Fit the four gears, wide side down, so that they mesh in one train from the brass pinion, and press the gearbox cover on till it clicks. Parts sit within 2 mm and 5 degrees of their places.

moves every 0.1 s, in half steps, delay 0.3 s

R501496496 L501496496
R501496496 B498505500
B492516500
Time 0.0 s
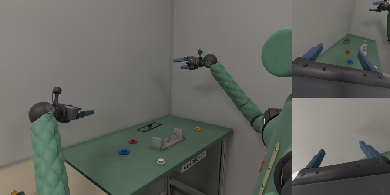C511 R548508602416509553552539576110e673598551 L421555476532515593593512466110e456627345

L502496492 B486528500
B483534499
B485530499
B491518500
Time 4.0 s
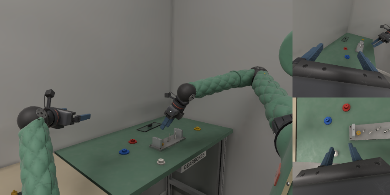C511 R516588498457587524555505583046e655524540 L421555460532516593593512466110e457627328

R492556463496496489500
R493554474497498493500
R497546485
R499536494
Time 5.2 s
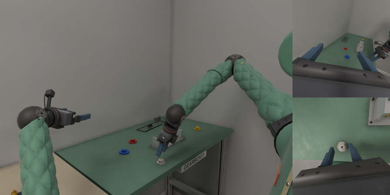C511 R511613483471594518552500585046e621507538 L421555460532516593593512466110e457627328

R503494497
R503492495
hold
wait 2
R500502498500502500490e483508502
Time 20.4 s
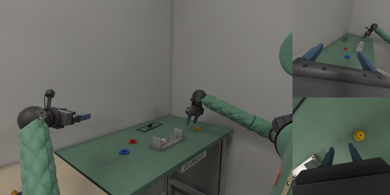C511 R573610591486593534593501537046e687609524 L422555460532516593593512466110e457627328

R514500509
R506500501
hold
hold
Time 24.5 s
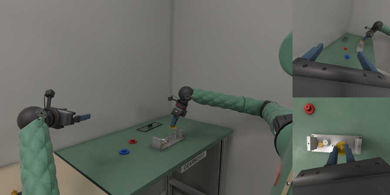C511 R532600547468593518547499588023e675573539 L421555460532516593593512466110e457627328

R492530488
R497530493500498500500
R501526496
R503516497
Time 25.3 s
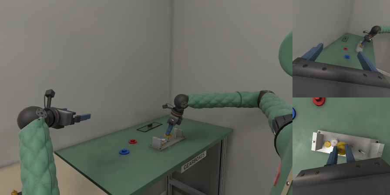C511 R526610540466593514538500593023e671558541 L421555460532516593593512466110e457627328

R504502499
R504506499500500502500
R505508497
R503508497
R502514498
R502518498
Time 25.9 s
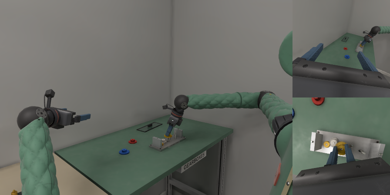C511 R526611541465593514538500593023e671560541 L421555460532516593593512466110e457627328

R503516497
R503512497
R502506498
hold
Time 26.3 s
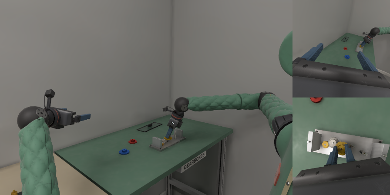C511 R526615541465593514538500593023e671560541 L421555460532516593593512466110e457627328

hold
hold
R505498497500502500510
hold
hold
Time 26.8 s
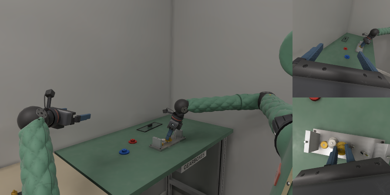C511 R526617541465593514538500593023e671560541 L422555460532516593593512466110e457627328

R502498498
R502492498
R502482498
R498470498502500500513
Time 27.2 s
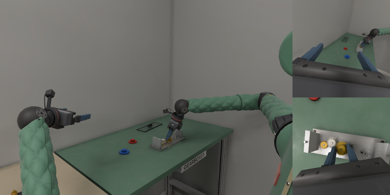C511 R526617541465593514539500592033e671561541 L421555460532516593593512466110e457627328

R492460498
R475462501500504500500e455404509
R452474504500510500500e424364510
R436490504500514500500
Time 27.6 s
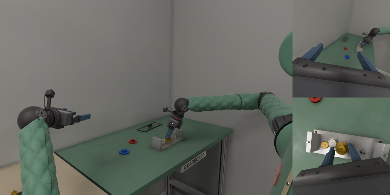C511 R526614541465593515539500592046e671560541 L421555460532516593593512466110e457627328

R423498508500516500500
R414502510500516500500
R406504510500518502500
R406506510502518502500
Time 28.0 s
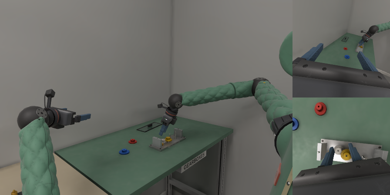C511 R516609542467593517545500589046e659536542 L421555460532516593593512466110e457627328

R406504510502518502500e361456490
R406504508500518502500
R416504508500518502500
R431500507502514502500
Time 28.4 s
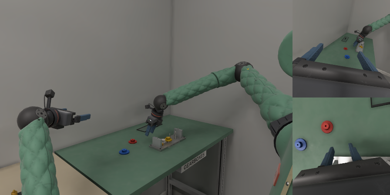C511 R495611545469593521556500583046e632515541 L421555460532516593593512466110e457627328

R450498505502510502500
R471498504502508500500
R490498500
R498498498
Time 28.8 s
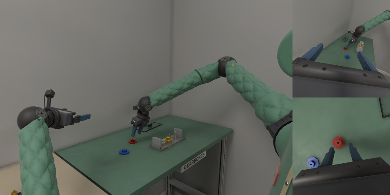C511 R476613547472593525566500575046e608509538 L421555460532516593593512466110e457627328

R502498498
hold
R500496498
hold
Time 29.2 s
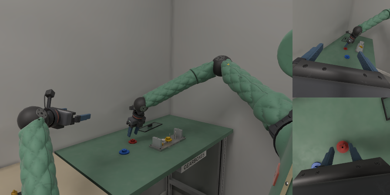C511 R472614548472592527569500573046e603508537 L422555460532516593593512466110e457627328

R500498498500500500490
R502504498
R502510498
R502518498
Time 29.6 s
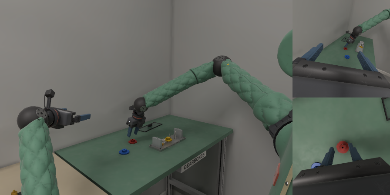C511 R472614548472592527569500573046e603508537 L421555460532516593593512466110e457627328

R502522498498498500500
R505522497
R503518497
R503514497
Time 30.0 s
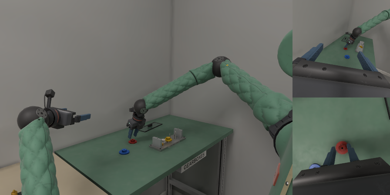C511 R472618548472592526569500573036e602509537 L421555460532516593593512466110e457627328

R500508498
R500502498
hold
R503498497500500500464
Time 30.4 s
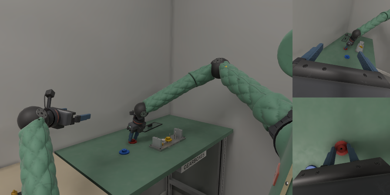C511 R472622548472593525568500573036e601511538 L421555460532516593593512466110e457627328

hold
R502496498
hold
R500492498
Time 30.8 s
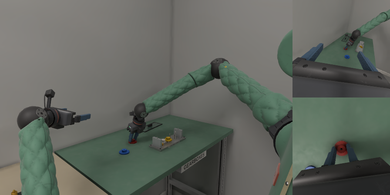C511 R472623548472593525568500573023e600511538 L421555460532516593593512466110e457627328

R503484497
R507474497502502500500
R525464499502504500500
R547456500500508500500
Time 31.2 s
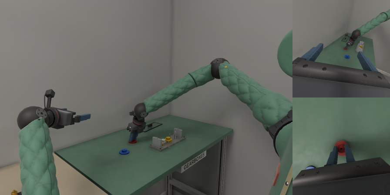C511 R472622548472593525568500573022e601511538 L421555460532516593593512466110e457627328

R574462500500512500500e559506511
R594470500500516500500
R602476502500518500500
R600476501500518500500
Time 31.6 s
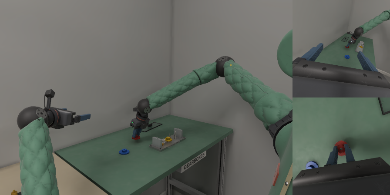C511 R479615549473592527571500570022e608509538 L421555460532516593593512466110e457627328

R602478502498518498500
R600478501498518498500
R600476501500518498500e589552505
R598478501500516498500e589564503
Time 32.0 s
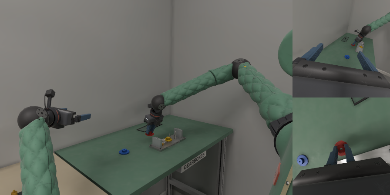C511 R501610549476592530580501560022e630513540 L422555460532516593593512466110e457627328

R584486502500514498500
R564490499500512498500
R539502498500508498500
R523510499
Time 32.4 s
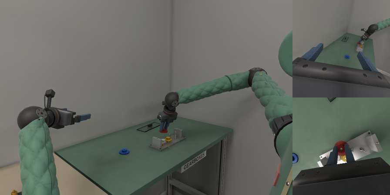C511 R522606550480593532587501550022e654526541 L422555460532516593593512466110e457627328

R511508498
R506502499
R504498499
hold
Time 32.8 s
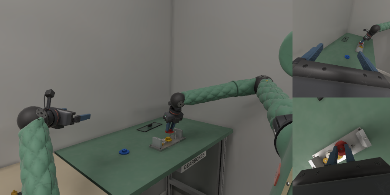C511 R529608550482593533589500546022e664537541 L421555460532516593593512466110e457627328

hold
hold
R505500497
R505506497
R505508497
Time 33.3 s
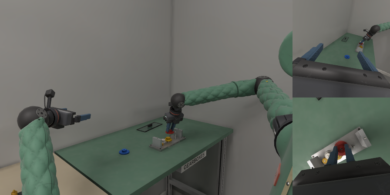C511 R530608550482593533589500546022e664538541 L422555460532516593593512466110e457627328

R503508497
R503512497
R503518497
R503516497
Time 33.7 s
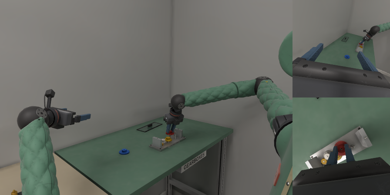C511 R530610550482593533589500546022e665538541 L421555460532516593593512466110e457627328

R504512499
hold
hold
R503498497
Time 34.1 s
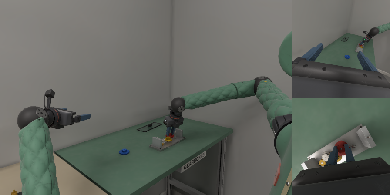C511 R530614550482593533589500546022e664538541 L421555460532516593593512466110e457627328

hold
R502498498502500500511
hold
hold
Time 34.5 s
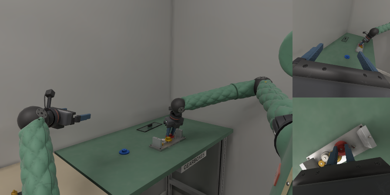C511 R530615550482593534589500546022e664539541 L422555460532516593593512466110e457627328

hold
R503494497
R503486497
R502474498500500500513
R499454496
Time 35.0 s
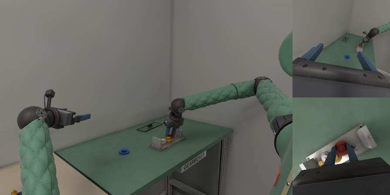C511 R530615550482592534589500546033e664538541 L421555460532516593593512466110e457627328

R492438492500498500500e480460498
R473442482500494500500
R455464472500490500500
R433484461500486498500
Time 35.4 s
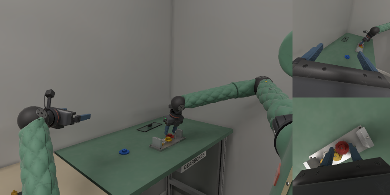C511 R530610549482592534589500546046e664537541 L421555460532516593593512466110e457627328

R418502452500484500500
R411512448500482500500
R411514448500480500500e378446494
R413514448500480502500e383464493
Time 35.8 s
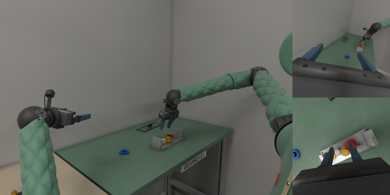C511 R520602544480592533585500552046e653521540 L422555460532516593593512466110e457627328

R413514450498480502500e383470491
R413512450498480502500e382476487
R413512448500482502500e385484485
R413512450500482502500e389494484
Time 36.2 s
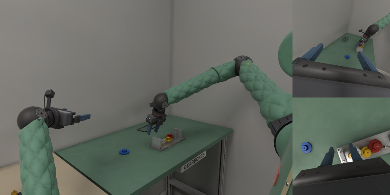C511 R500606533477593530577499563046e629508538 L421555460532516593593512466110e457627328

R413512450500482502500e390498480
R420512454500482500500e398502480
R433508461500484500500e414508483
R451504471500490502500
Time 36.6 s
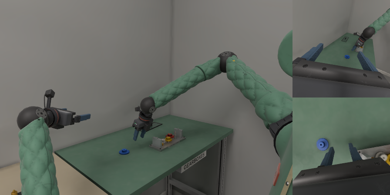C511 R480610522473593525568500574046e606503535 L421555460532516593593512466110e457627328

R473502484502494502500
R488500491
R497498495
R500498498
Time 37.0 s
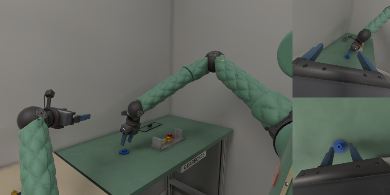C511 R464613514471593522559500581046e590502531 L421555460532516593593512466110e457627328

hold
hold
hold
R503502497500498500490
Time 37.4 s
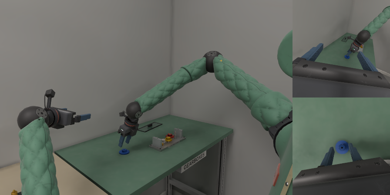C511 R463614513470593522558500582046e588502530 L422555460532516593593512466110e457627328

R503510497
R501518496
R501522496
R501522496
R503520497
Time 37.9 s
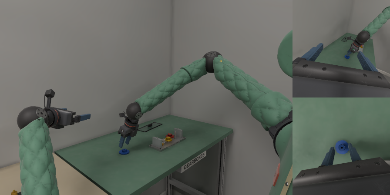C511 R463615513469593521557500582036e588503530 L421555460532516593593512466110e457627328

R502514498
R502510498
R500504498
hold
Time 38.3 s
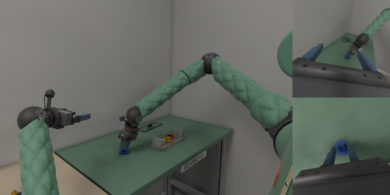C511 R463620513469593521557500582036e585504531 L421555460532516593593512466110e457627328

hold
R503496497500500500464
hold
hold
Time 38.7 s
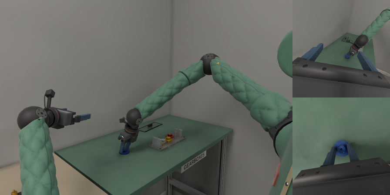C511 R463623513469593521557500582036e585505531 L421555460532516593593512466110e457627328

hold
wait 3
R500486498
R502472498
R508450502
